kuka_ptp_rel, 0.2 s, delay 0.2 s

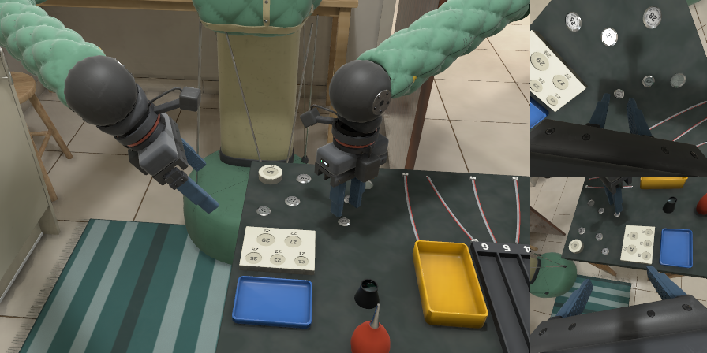R joints 84 23 -83 69 -64 77 -69, 923 32 115, -20 53 -82, 94 34 0, 95. L joints 96 41 -107 89 94 -78 88, 866 257 42, 0 0 -100, -65 76 0, 31. Torso joints 581. Camera 1536 180 600, -79 -7 -61, -9 100 0

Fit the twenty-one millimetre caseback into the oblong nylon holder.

R: PTP_REL {A1 -1.62, A2 -0.74, A3 0.42, A4 0.51, A5 -1.13, A6 -6.72, A7 5.42}
L: PTP_REL {A1 -0.01, A2 0.04, A3 0.01, A4 0.05, A5 -0.03, A6 0.01, A7 0.01}
